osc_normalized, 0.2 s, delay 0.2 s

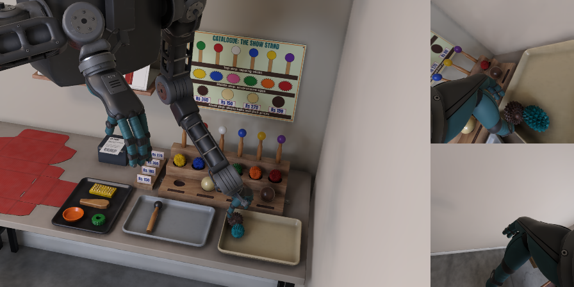R 422 -200 668, 0 0 -100, 100 0 0, 96, tips 15 -12 123, 21 106 124, 4 106 125, -13 107 122. L 216 373 77, -21 -2 -98, 9 -100 0, 63, tips 16 -8 124, 24 -86 125, 6 -85 125, -10 -40 66. Base. Camera 1091 -641 1170, -60 60 -53, 68 73 7

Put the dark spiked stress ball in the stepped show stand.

[0.000, 0.000, 0.000, 0.000, 0.000, 0.000, -1.00, 0.000, 0.000, 0.000, 0.000, 0.000, 0.000, 0.000, 0.000, 0.000, 0.000, 0.000, 0.000, -0.003, 0.001, -0.077, -0.004, -0.009, 0.001, -0.32, 0.000, 0.000, 0.000, 0.000, 0.000, 0.000, 0.000, 0.000, 0.000, 0.000, 0.000, 0.000, 0.000, 0.000, 0.000]
